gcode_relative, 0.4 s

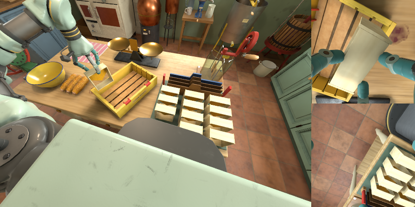R 291 -459 1138, 0 0 -100, 0 100 0, 142, tips 0 -82 147, 71 41 147, -71 41 147. L 396 455 1038, 0 -1 -100, -57 82 -1, 54, tips 0 33 146, 33 -19 146, -29 -17 146. Base. Head 18 59. Camera 88 21 1402, 48 16 -86, 31 -95 0

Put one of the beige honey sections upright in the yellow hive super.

T1 G91 G1 X0.0 Y0.4 Z0.2
T2 G91 G1 X2.5 Y9.0 Z-17.0 A0.0 B0.0 C0.9 S38.6
